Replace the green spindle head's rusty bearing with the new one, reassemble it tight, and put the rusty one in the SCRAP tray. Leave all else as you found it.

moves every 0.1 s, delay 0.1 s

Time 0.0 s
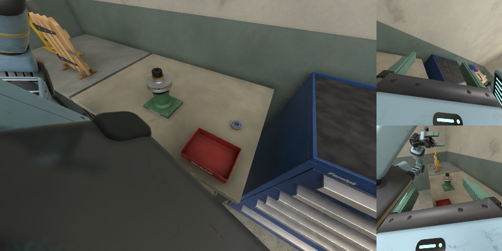C552 R549514263426508567566487574110e608578193 L484488336591510539539457419110e391546327 E544552

hold
R500498500 L500498500
R499492499e502490496 L499492499e500493500
R499485499e502480492 L499485499e500487500
R499479499501500499500e501474492 L499479499e499480499
R500474499e501471494 L499474499501500499500e497475498
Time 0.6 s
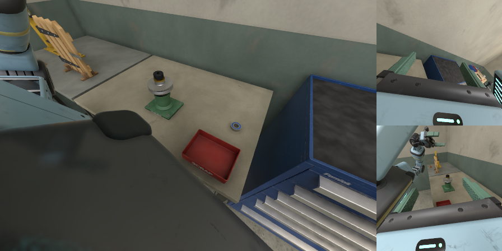C552 R550514264426508567566486574110e610576192 L485488337592509539539457419110e392546328 E544552

R500471499e502469496 L499471499e496471496
R500474500e500472496 L499474499e497473497
R499478500e498476494 L499478499e498477498
R499480500e497477493 L499479499e498479498
R500480500e497477492 L499480499e498479497
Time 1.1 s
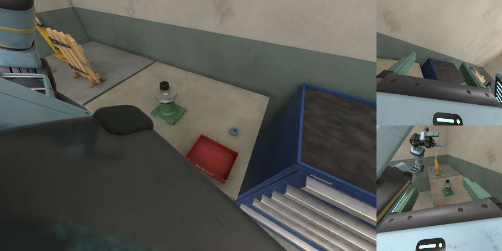C552 R552513267426508567566486574110e613574193 L487487339592508539539457418110e394545330 E544552

R500478499501500499500e497475493 L499478499e497478497
R500479499e496476492 L500479500e497479497
R500482500e494478492 L500481500e497480496
R500481501e493477491 L500481501e496479495
R501481501499500501500e492476489 L501482501e496479494
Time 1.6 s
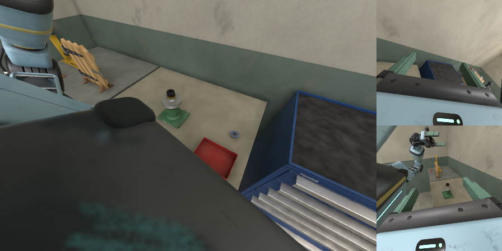C552 R558515273426508567566484574110e616574194 L492489345592508539539457418110e397546333 E544552

R502487501e490480486 L502487502e497484495
R503496502499501501500e492489488 L503496504499500501500e499491497
R503502503499501501500e496497493 L504502504e500497499
L503504503499500501500
hold
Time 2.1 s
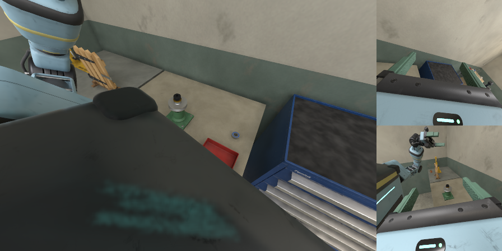C552 R564521278427507568566487574110e617577194 L499495351592510539539457419110e401550337 E544552

hold
hold
hold
B499503501
B499507503
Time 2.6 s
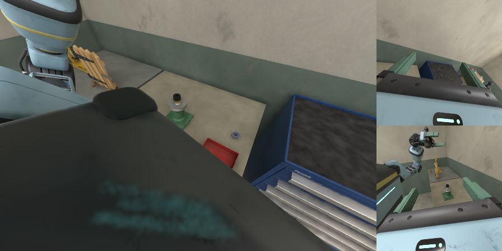C552 R563520278427507568566487574110e617577195 L498494351592510539539457419110e401549337 E544552

B498510504
B497514505
B496518507
B496521509
B496524510
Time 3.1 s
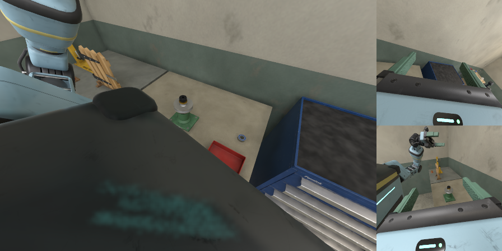C552 R563520278427507568566487574110e617577195 L498494351592510539539457419110e401549337 E544552

B495527510
B494529511
B493531513
B493534514
B493536514
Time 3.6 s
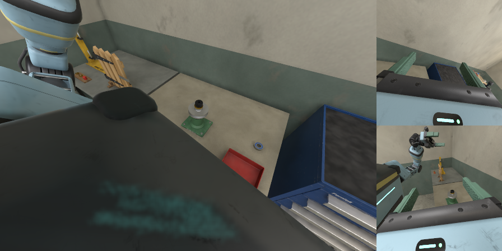C552 R563520278427507568566487574110e617577195 L498494351592510539539457419110e401549337 E544552

B493537514
B492537515
B492538515
B492538515
B492538515
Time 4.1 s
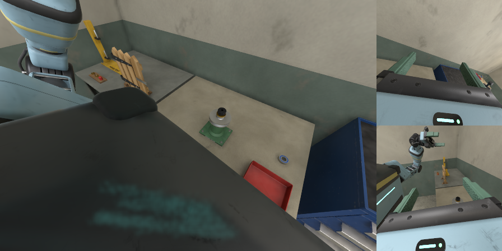C552 R563520278427507568566487574110e617576195 L498494351592510539539457419110e401549337 E544552

B492538515
B492537515
B493536515
B493534514
B493532512
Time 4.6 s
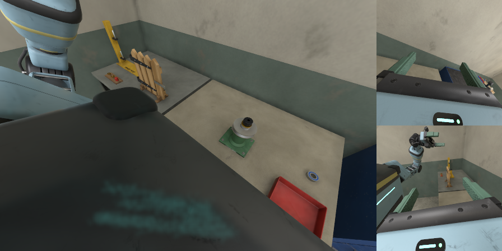C552 R563520278427508568566487574110e618576194 L498494351592510539539457419110e401549336 E544552

B494529511
B495527511
B495524510
B496522509
B496518507
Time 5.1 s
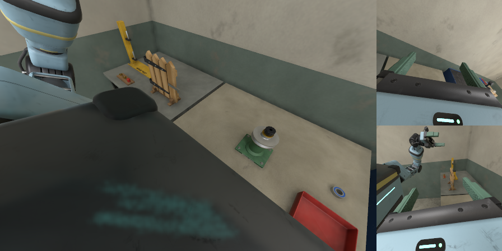C552 R563520278427508568566487574110e618576194 L498494351592510539539457419110e401549336 E544552

B497514506
B498511504
B499507503
B499504501
hold
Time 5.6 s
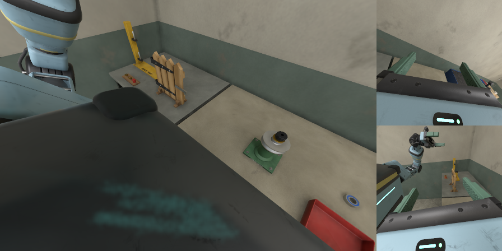C552 R563520278427508568566487574110e618576194 L498494351592510539539457419110e401549336 E544552

hold
hold
L500500500
hold
hold
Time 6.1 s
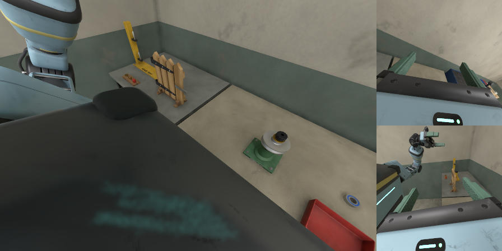C552 R563520278427508568566487574110e617576195 L498494351592510539539457419110e401549336 E544552

hold
hold
E488500
E462499
E428497
E397496
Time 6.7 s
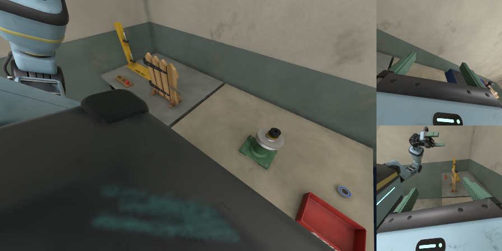C551 R557520286418508557556487582110e621576210 L483494349586510551550457425110e388549322 E536551

E378496
E376496
E391496
E421497
hold
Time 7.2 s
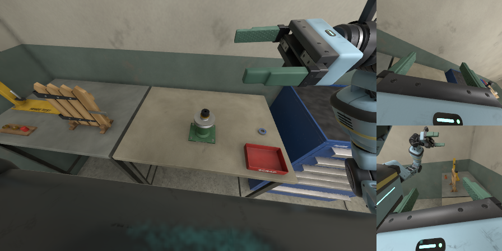C550 R515520307400508501500487599110e611577282 L418494318542510590584457466110e356550242 E502550

hold
hold
hold
hold
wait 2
R505508504499502495500 L507506502502504504500
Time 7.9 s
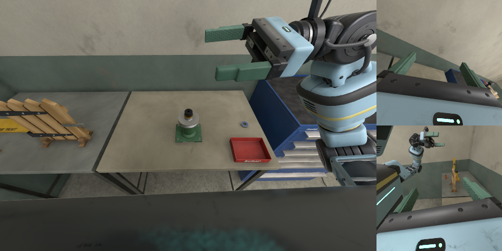C550 R510521308400508494493487599110e608577289 L412494312536510593586457472110e355550232 E498550

R510518509497504490500 L515513505505508509496
R516528514495507485500 L523519507508512514500
R521536518493511480500 L529524508510515518495
R527545523490517477500 L536530509513518523500
R532553527487522476500 L542533510515521527496
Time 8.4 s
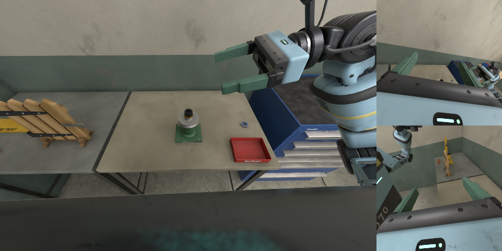C550 R520537317408538509509498600110e619570283 L426506316555509583584489446101e358560238 E498550

R536555529487527478500 L544534510516522529500
R537554530489530481500 L543535511516522530495e507505525
R536553530490532484500 L541536513515523530500e514511540
R537553532492533487500 L542538515515526532495
R537551532495534490500 L541539515514527532500
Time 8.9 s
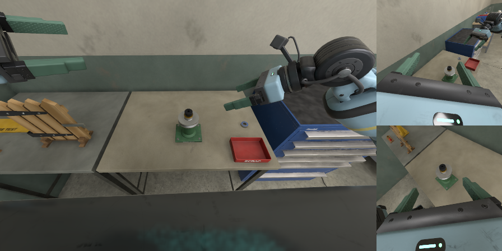C550 R539567333441569541562506578110e629566273 L450525322577526558543546422087e364564255 E498550

R537549531498534493500 L540541515514529532496
R533542527500531496500 L537541515513530532500
R527534523502526497500 L535541515512531530496
R520525517502519498500 L533542515511533529500
R514518512502513499500 L532543516510534528495
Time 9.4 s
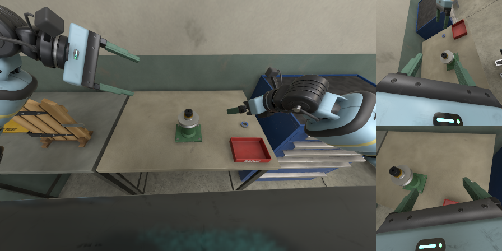C550 R556588346474573564593501537110e630571269 L470548330576562521464567435079e383564281 E498550

R508509506502507500500 L532543517510535526500
L532544518509536525496
L532544519509535525500
R499499500500500500500 L532544521509536525496
L533545523509536524500
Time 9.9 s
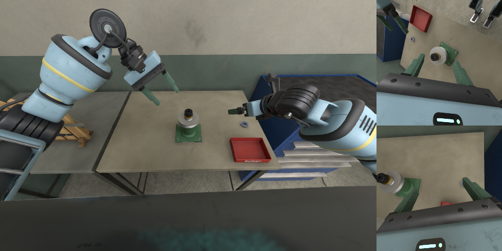C550 R558590348479572566595500531110e630573268 L488572340542591492409541491066e412557300 E498550

L532543524510535523497
L528536523511531520500e555478511
L523527521511525517500e546479506
L516518518510518512500
L511513513507513508500
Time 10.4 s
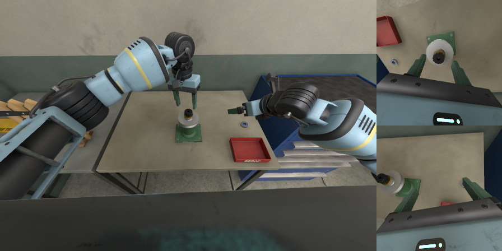C550 R557590348479572566595500531110e629573269 L501590351504600496410505544063e439548306 E498550

L506505508504507504500
hold
R500500500
hold
L500501500500498500497
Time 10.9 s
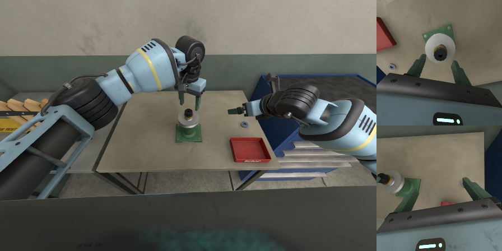C550 R557590348479572566595500531110e630573268 L503591353500600500413500550063e443547306 E498550

L499506500500491500500
L498511499500485500500
L497515499500483499500
L497517499500485499500
L498516499500491500500
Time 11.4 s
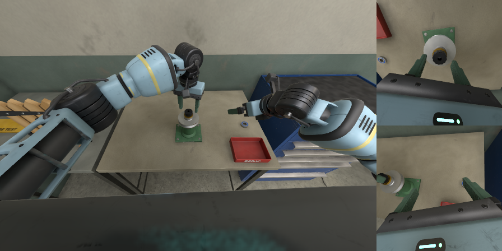C550 R558590348479572566595500531110e630573268 L502597352500600500404500528060e441551306 E498550

L500514500500496500463
L500508500
hold
hold
hold
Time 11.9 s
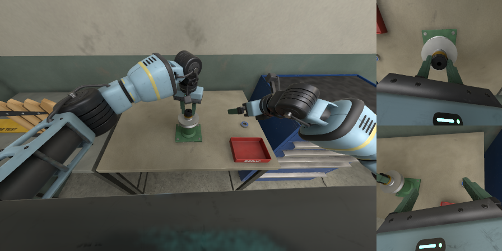C550 R557590348479572566595500531110e630573268 L502601352501600500403501524036e440553305 E498550

hold
L500500500500476500500
L499500500500452500500
L499500500500442500500
L499500500499441500500
L499500500499442500500e503507499
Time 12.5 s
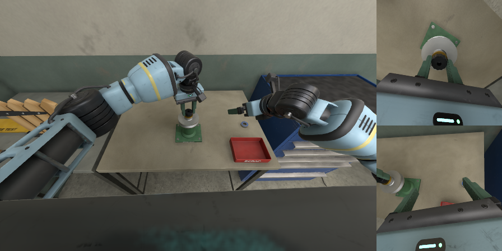C550 R557590348479572566595500531110e630573268 L502601352500600500414500449036e441554305 E498550

L499500500499442500500
L499500500499442500500
L499500500499441500500
L499500500499442500500
L499500500499442500500
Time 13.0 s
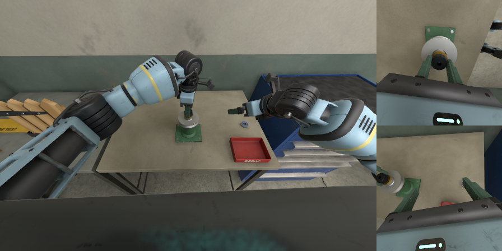C550 R557590348479572566595500531110e630573268 L502601352500600500505500400036e442557305 E498550

L499500500499441500500e503509498
L499500500499442499500
L499500500499442499500
L499500500499442499500
L499500500499442499500
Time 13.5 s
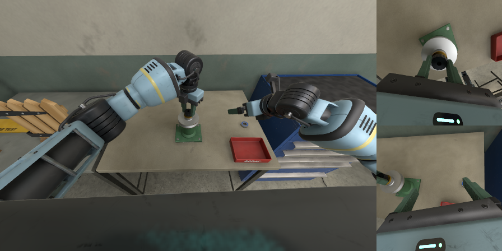C550 R557590348479572566595500531110e630573268 L502600352499600500591501459036e444561304 E498550

L499500499499441499500
L499500499499442499500e505510497
L500500500500443499500
L500500500500442499500
L500500500500442499500
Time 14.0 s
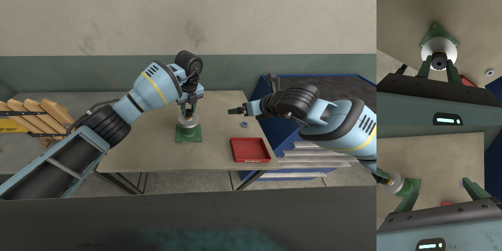C550 R558590348479572566595500531110e630573268 L502601352499600500579501562036e446565303 E498550

L500500500500442499500
L500500500500441499500
L500500500500441499500e507512496
L500500500500446499500
L500500500500466499500
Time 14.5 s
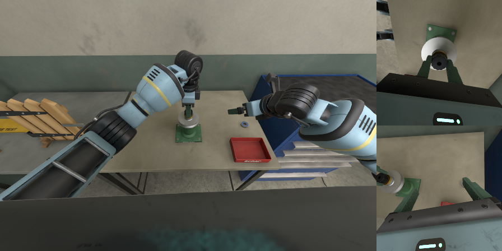C550 R557590348479572566595500531110e630573268 L502600352500600500483500599036e450569301 E498550

L500500500500488499500
hold
hold
L500500500500501500510
hold
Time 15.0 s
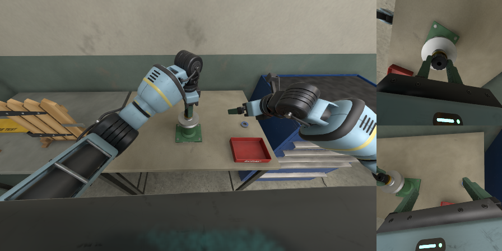C550 R557590348479572566595500531110e630573268 L502600352500600500473500596036e450570301 E498550

L500500500500500499500
hold
L500500500501504500504
L500500500501524500500e488486506
L500500500500546500504e479471510
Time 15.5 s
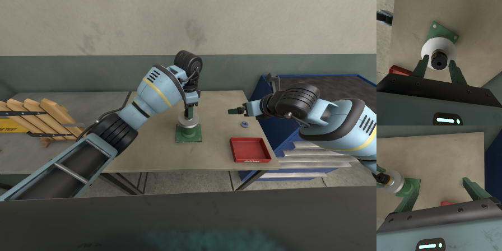C550 R557590348479572566595500531110e630573268 L502600352500600500488500599050e448568302 E498550

L499499500500556500500
L499501500500558500504
L501500500500558500500
L500499500500558500500
L500499500500558500500
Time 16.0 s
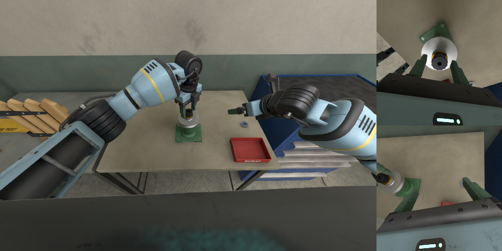C550 R557590348479572566595500531110e630573268 L502600352500600500581500558058e443559304 E498550

L500500500500558500500
L500500500501559500500
L500500500501558500500
L500500500500557500500
L500500501500558500500
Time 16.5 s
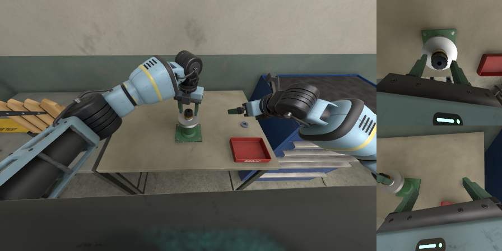C550 R557590348479572566595500531110e630573268 L502600352500600500589500455058e442556305 E498550

L500500500500558500500
L500500500500558500500
L500499500501558500500
L500500500501558500500
L500500500500558500500
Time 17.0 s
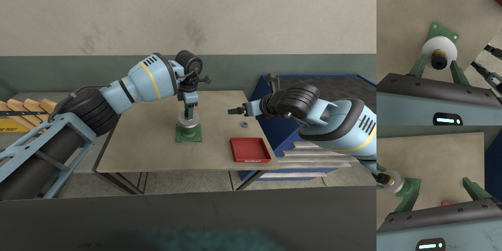C550 R557590348479572566595500531110e630573268 L502600352500600501501501400058e441553305 E498550

L500500500500558500500
L500500500500558500500
L500500500500558500500
L500500500500558500500
L500500500501558500500
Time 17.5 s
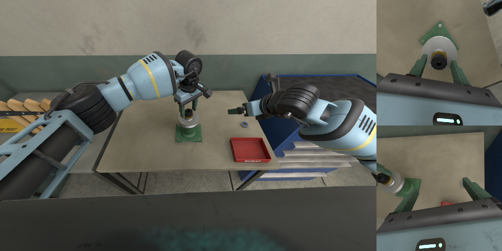C550 R557590348479572566595500531110e630573268 L502600352500600500412500453058e440550306 E498550

L500500500501558500500
L500500500500553500466
L500500500500534500500
L500500500
L500500500500502501500
